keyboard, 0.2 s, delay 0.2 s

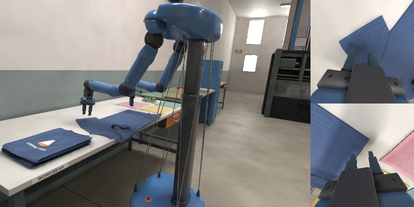R -205 404 1819, 0 100 0, -30 0 95, 36. L -494 404 1415, -10 99 6, 99 11 -14, 36. Base. Camera 1266, 1 20 98, 100 -7 0

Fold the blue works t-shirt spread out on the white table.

R> a6 f3 s2 L> a5 f2 w5 k1 e9
